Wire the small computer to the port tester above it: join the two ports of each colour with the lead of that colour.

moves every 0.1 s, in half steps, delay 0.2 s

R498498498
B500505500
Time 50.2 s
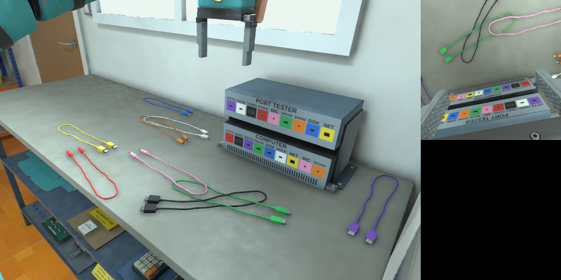C527 R505529406500600500424500565110

B500518500
B500532500
B500537501
B500530501
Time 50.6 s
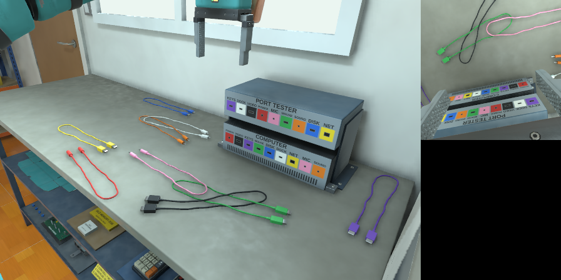C527 R500529410500600500424500565110

B500515500
hold
hold
hold
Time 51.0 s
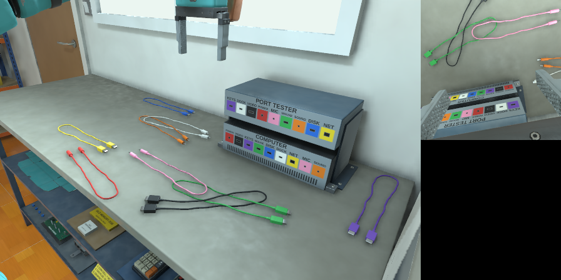C527 R493529416500600500424500565110

hold
hold
hold
R512518487504512497460
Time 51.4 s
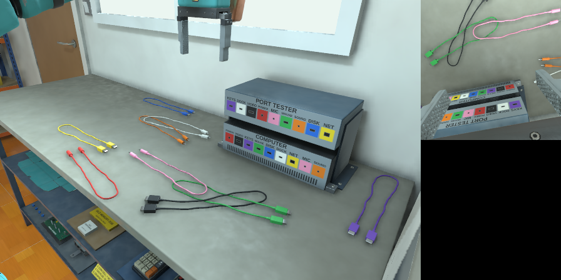C527 R493529415500600500424500565110

R527542475507524493460
R549570460512542485460
R563590447514554482460
R574606441515562476463
R578614437515566474500
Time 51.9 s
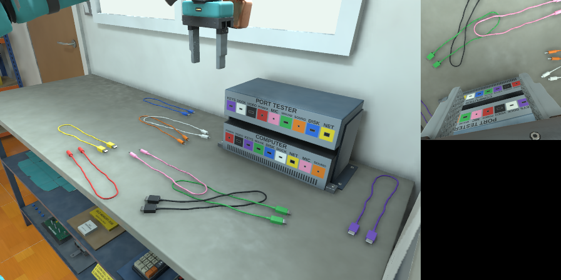C527 R500538411506600505438500579043

R581618435512568471500
R581618434510568469500
R583618434506570468500
R583620434504570466500
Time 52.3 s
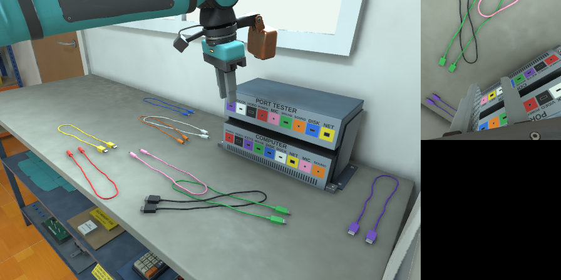C527 R512555402521598507467500595027

R583620436500570468500
R581618435498568468500
R576616439494564469500
R569612446493558473500
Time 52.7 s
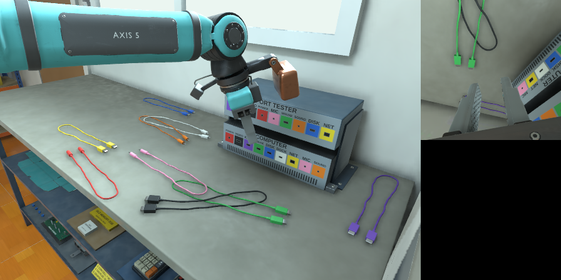C527 R527578390540592495512500599027

R551600460493542479500
R534582472496528487500
R516552484497514492500
R505524493
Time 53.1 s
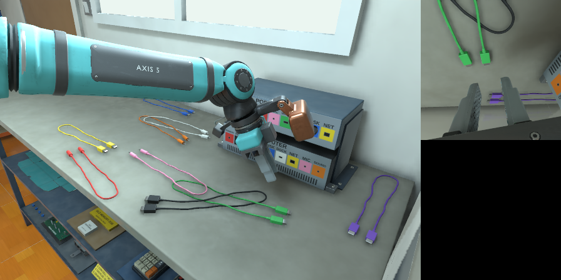C527 R537594383547586481537500593027

hold
hold
hold
hold
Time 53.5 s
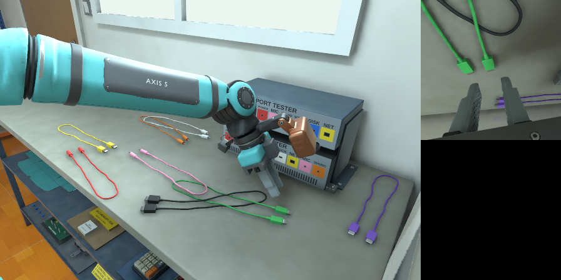C527 R538599382549585479541500591027

hold
R498496500
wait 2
R500500496495500489500
R505506495489500478500
R509514493484498466500
R511520493481498459500
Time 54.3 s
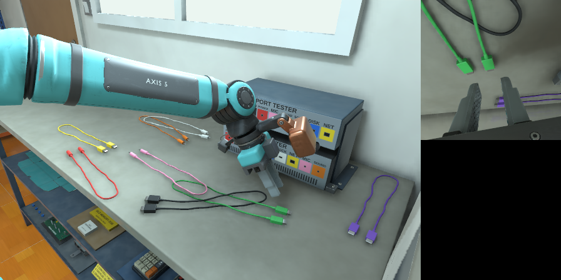C527 R538599382551583477541500591027

R511522493483498460500
R509522495485498462500
R506530497489498472500
R502538496492498483500
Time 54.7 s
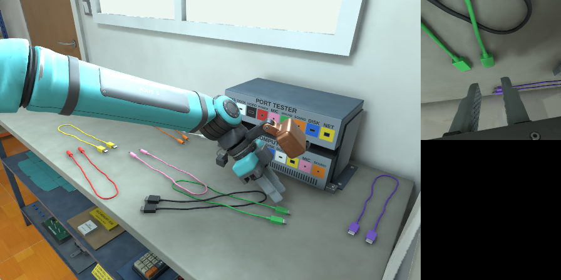C527 R540602381568568470540500592027

R500540498
R498532498
R498520500
hold
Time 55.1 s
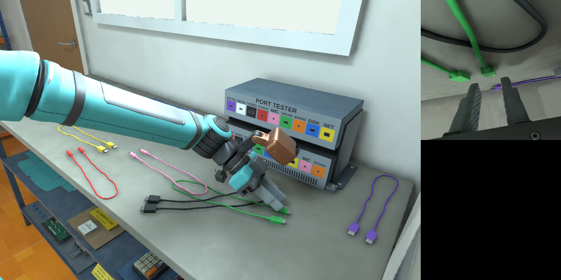C527 R541608380574559468539500592027

hold
hold
R498498498500500500473
hold
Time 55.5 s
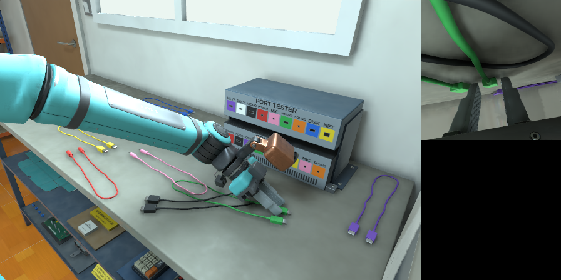C527 R541610380574559468539500592027

hold
hold
R498492500
R498484500
R498468500
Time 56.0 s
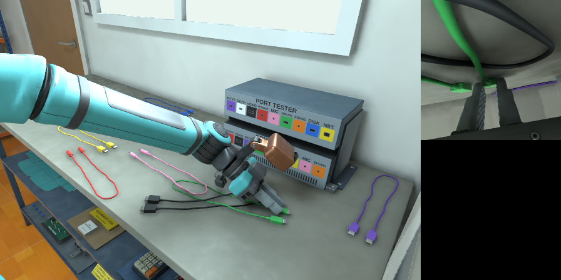C527 R541610380574559468539500592016

R498454500
R498446500
R498446500
R498456498500500498500
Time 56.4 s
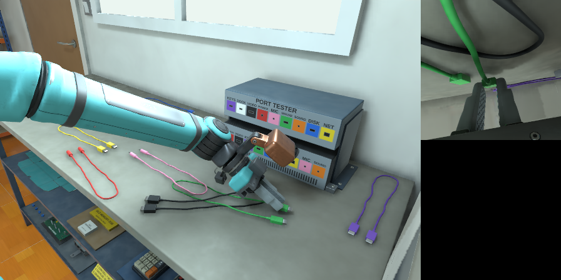C527 R541605380574559468539501592016

R500470498
hold
hold
hold
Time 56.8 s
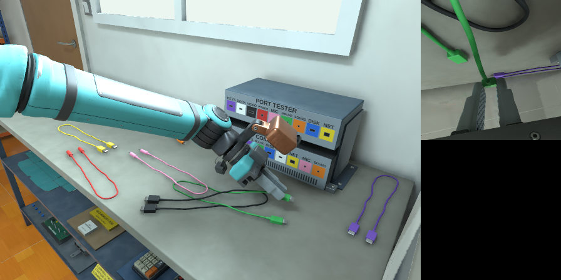C527 R541599380575559468539500592016

hold
R493474509501490504500
R487450521503480508500
R479438538506462517500
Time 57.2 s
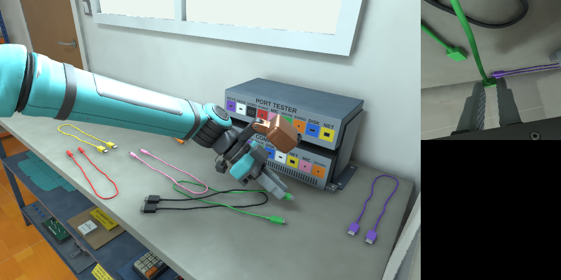C527 R541599380575559468539500592016

R475446555507444521500
R471462571505430521500
R472476581502422514500
R473488585501422506500
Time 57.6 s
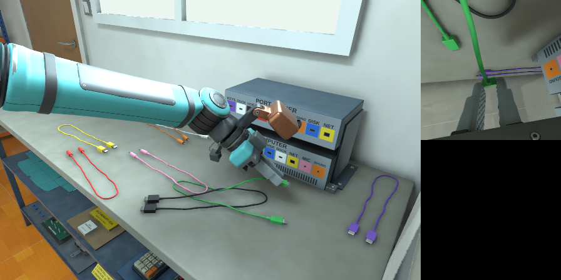C527 R538591387573567486518501598016

R475500586502422498500
R477506584505428495500
R476508578505436491500
R477508572507444491500
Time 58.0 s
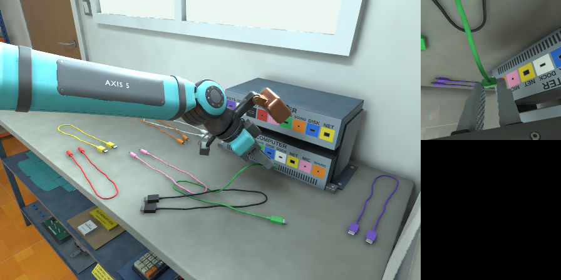C527 R534589401569570518474501597016

R476508565507450489500
R478508560507456491500
R479508556507460491500
R483512554507466491500
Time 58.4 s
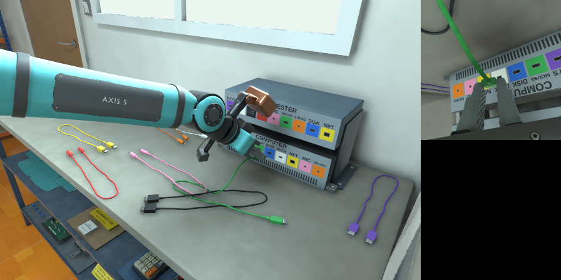C527 R530591413563565542445500583016

R487514553509470491500
R496520552507476493500
R504522549507480495500
R511526542504486497500
